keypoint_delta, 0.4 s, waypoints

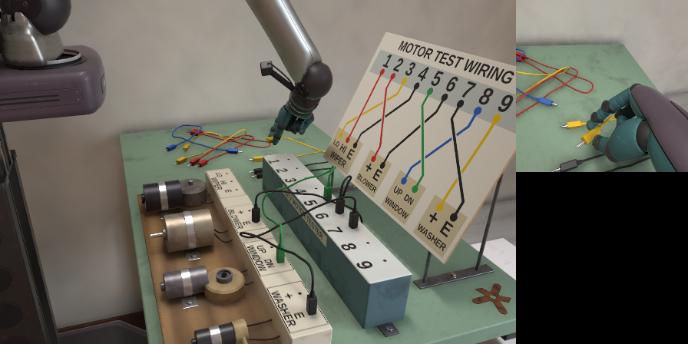R 47 405 1050, -42 90 14, 30 -1 95, 0, tips 12 37 124, 29 52 125, 6 45 63, -10 43 56, -22 42 51. Base. Camera 489, 0 43 90, 100 0 0

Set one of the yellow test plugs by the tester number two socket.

R468427501570522472565522474t505517494i491487494m500500500r500500500l500500500 B500500500
